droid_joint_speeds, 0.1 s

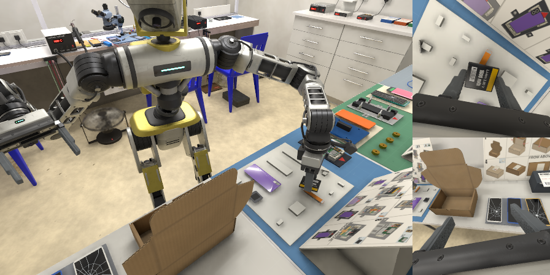R joints -30 35 74 143 -82 85 -20, 287 -357 250, 78 36 -52, 45 -89 5, 110. L joints 60 58 -65 102 -114 85 71, 475 303 64, 19 3 -98, 51 -86 7, 56. Torso joints 371. Base. Camera 766 -195 609, -71 33 -62, 42 91 0

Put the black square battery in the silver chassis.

[0.00, 0.00, 0.00, 0.00, 0.00, 0.00, 0.00, 0.00, -0.41, 0.85, 0.18, 0.56, -0.19, -0.43, 1.15, 0.51, 0.000, 0.000, 0.000, 0.00]
